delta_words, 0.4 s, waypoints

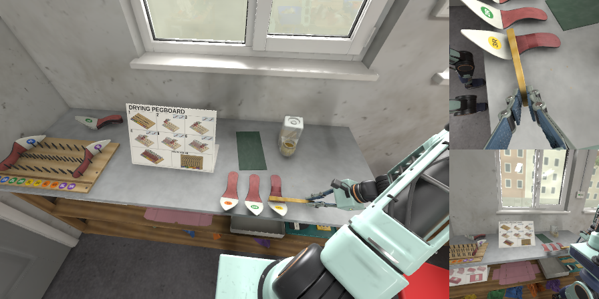R 363 721 342, -47 85 25, 10 -23 97, 13. Base. Head 6 49. Camera 758, 0 75 66, 100 0 0

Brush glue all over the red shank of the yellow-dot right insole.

R right 40 near 6 tipright 1 close 4 B500500500 E499500
